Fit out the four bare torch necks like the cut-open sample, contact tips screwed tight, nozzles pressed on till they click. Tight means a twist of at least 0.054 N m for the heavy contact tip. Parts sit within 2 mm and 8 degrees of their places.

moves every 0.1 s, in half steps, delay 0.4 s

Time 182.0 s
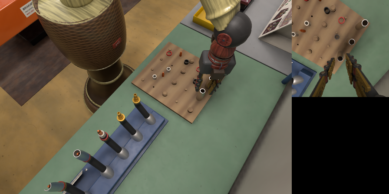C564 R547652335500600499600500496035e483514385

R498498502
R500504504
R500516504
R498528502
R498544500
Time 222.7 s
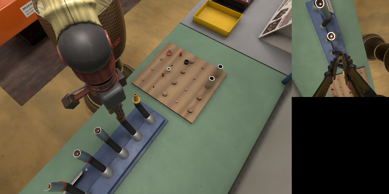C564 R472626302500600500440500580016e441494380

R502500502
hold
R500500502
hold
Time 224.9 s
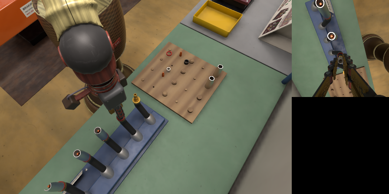C564 R472626302499600501440499580016e441494380

hold
R498504502
hold
R498502504
hold
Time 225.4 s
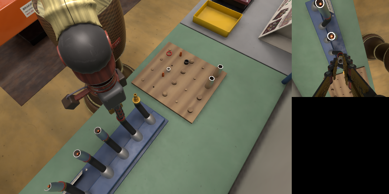C564 R472626302500600501440499580016e441494380

R498502502
R498498502
R498498502
R498500502
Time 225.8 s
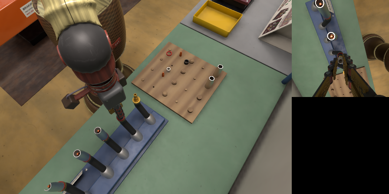C564 R472626302500600500440500580016e441494380

R498504504
R500504504
R500504504498498500500
R500504504
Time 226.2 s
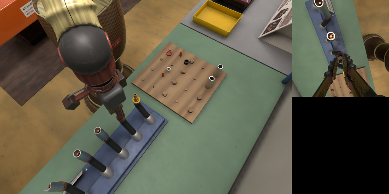C564 R472627302500600500440500580016e441494380

R498504504
R498504502
R498504502498500498500
R500504502
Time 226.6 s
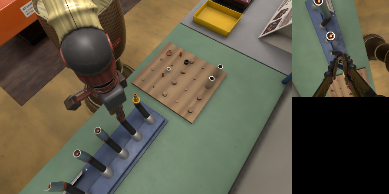C564 R472629302500600499440500580016e442494380

R500502502
R500504502
R500506502498500500500
hold
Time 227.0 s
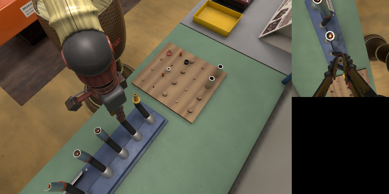C564 R472630302501600499440501580016e442495379

hold
hold
R498504504
hold
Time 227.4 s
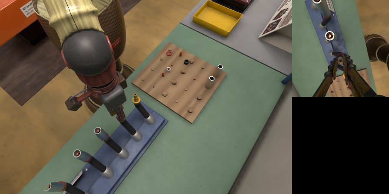C564 R472631302501600498440502580016e442495379

hold
R498496502
hold
hold
hold
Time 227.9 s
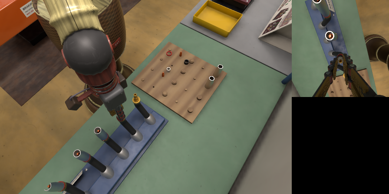C564 R472631302501600498440502580016e442495379

hold
R500496502500500500514
R500496502500500500511
hold
hold
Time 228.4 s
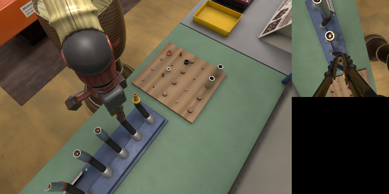C564 R472631302501600498440502580016e441495379

hold
hold
hold
R498498504
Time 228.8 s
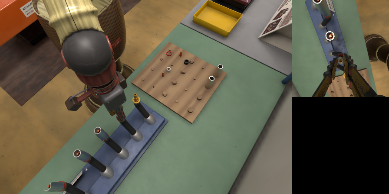C564 R472630302501600498440502580026e441495379

hold
hold
hold
hold
hold
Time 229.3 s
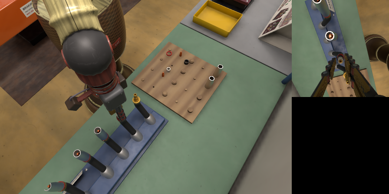C564 R472631302501600498440502580027e441495379

R501494506
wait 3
R500478504502498502494
R503460512502494502500
R524456542502492502500
R543470576502492500500
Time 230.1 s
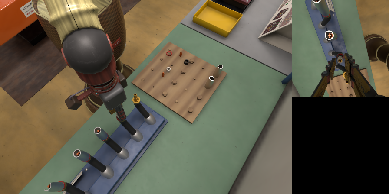C564 R472630303501600498440502580027e441495380

R558484597500492500500
R562498603500490500500
R562510605502490500500
R562518603502490500500
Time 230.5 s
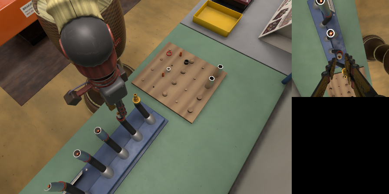C564 R476624308500600500436500577023e442490387

R560528601502490500500
R558536599502488498500
R555548595502488498500
R553558589502490498500
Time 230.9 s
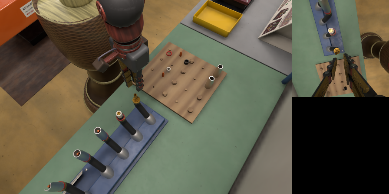C564 R487624327500600499432500573021e445487395

R548572578502492498500
R541586568502492498500
R529594551502492498500
R517592534500494498500
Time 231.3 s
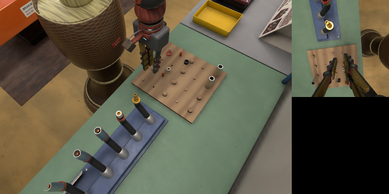C564 R500632347499600499426500568021e450488402

R506574518500496498500
R501550506
R498524500
hold
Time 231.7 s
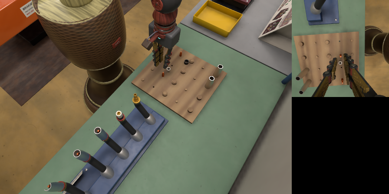C564 R509649362499600500422500563021e462495401

hold
hold
hold
hold
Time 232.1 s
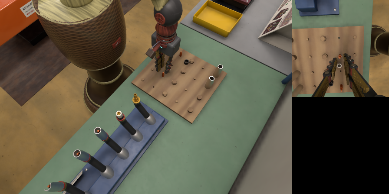C564 R510662364499600500421500562021e468502397

R498498498
R498498496
hold
hold
hold
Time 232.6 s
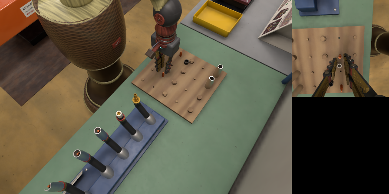C564 R510662364500600499421500562021e468502397

R496518500
R496538498
R496544500
R500532498500500500500
R498516500
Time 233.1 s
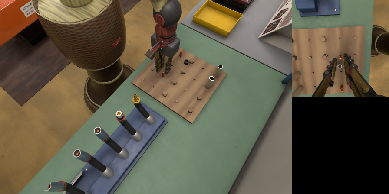C564 R510662363500600499421500562021e468502397

hold
hold
R498496502500500500479
R498498500
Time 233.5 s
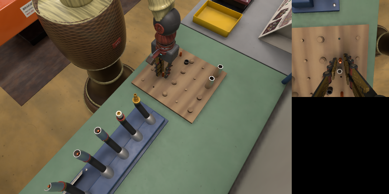C564 R510671363499600500421500562021e473508393

hold
hold
hold
hold
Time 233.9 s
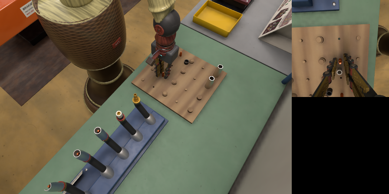C564 R510671363499600500421500562021e473508393

hold
hold
hold
hold
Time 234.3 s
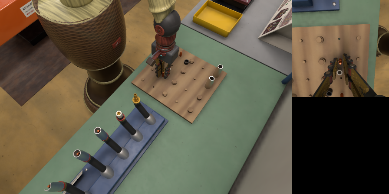C564 R510671363499600500421500562013e473508393

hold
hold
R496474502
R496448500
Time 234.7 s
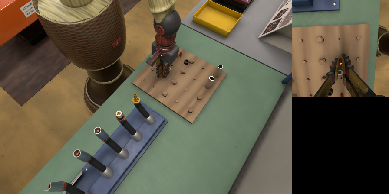C564 R510671363499600500421500562007e473508393

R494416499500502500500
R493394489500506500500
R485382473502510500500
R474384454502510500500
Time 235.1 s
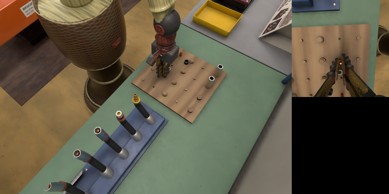C564 R510670363500600500421500562007e472507394

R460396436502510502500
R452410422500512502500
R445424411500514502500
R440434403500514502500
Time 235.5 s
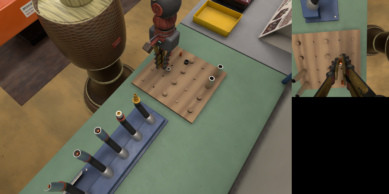C564 R508649361500600499424501565009e461495401

R436448398500512502500
R432460394498512502500
R431470392498512500500
R431480392498510502500
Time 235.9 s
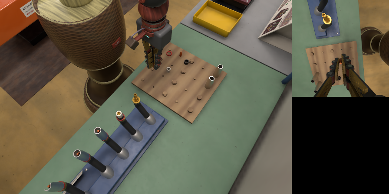C564 R499630346500600500429500571007e449487402

R434490396498510502500
R439502405498508502500
R455512430
R472516458496502500500
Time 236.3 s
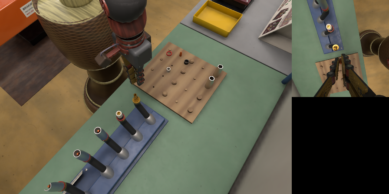C564 R486621324501600501436500577007e444487394

R486510483
R496502498
hold
hold
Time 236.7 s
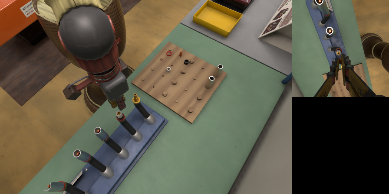C564 R474622305500600502440499580006e441492383

R498498500
hold
R500498502
R500500504
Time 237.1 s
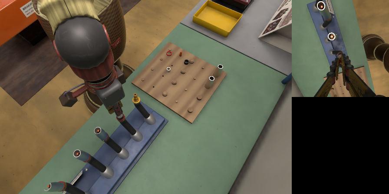C564 R472624302500600500440500580006e441493381

R500504504
R500506502
R500506502
R498506502
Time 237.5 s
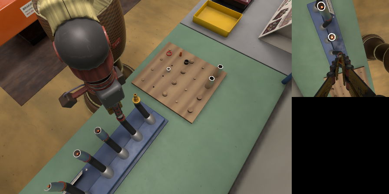C564 R472624302500600500440500580006e441493381

R498496502
hold
hold
hold
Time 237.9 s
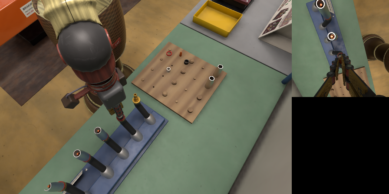C564 R472626302500600500440500580006e441493381

hold
hold
R498496500500544500500
R498496500500590500500
R498496500500610500500
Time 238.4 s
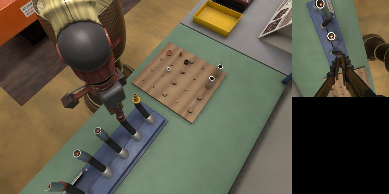C564 R472626302500600500440500580006e441493381

R498496500500612500500
R498496502500614500500
R498496502500614500500
R498498502500612500500
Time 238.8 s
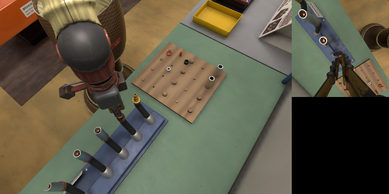C564 R472626302500600500477500597006e441493380

R498498502500610500500
R498496502500612500500
R498496502500612500500
R500496502498612500500
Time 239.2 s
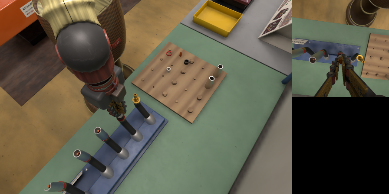C564 R472626302500600500556500583006e441493380

R500496502498612500500
R500498502500610500500
R500498502500610500500
R500496502498612500500
